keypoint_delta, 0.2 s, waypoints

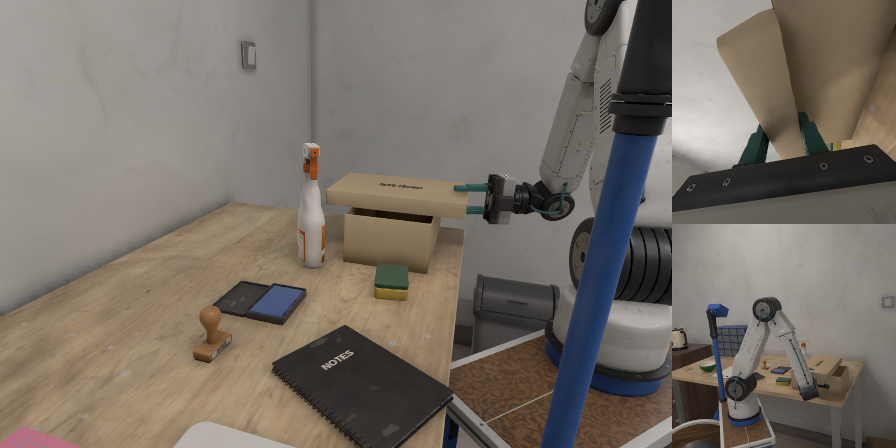R 293 267 938, -100 0 -3, 0 100 0, 40. Camera 402, 1 34 94, 100 -2 0

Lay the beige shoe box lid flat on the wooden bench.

R500500500500540500500460500
